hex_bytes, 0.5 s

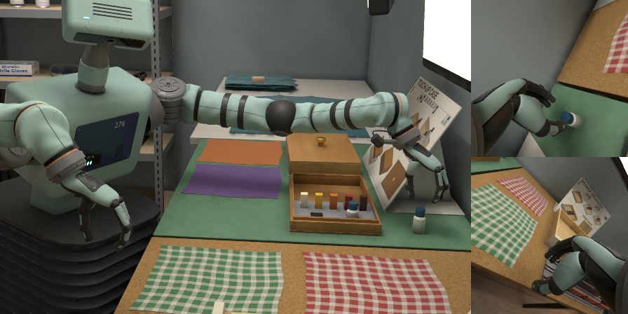R -204 410 856, 0 100 0, 94 0 -33, 44, tips 13 11 104, 20 67 105, 5 68 105. L 419 463 1201, 0 100 0, -87 0 49, 36, tips 13 -15 104, 20 -64 106, 6 -64 106. Base. Camera 553, 0 30 95, 100 -1 0

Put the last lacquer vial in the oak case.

8008008008008008007418008008008008008008008008007F98109C48008008008CE800800800800800800800800800800800800
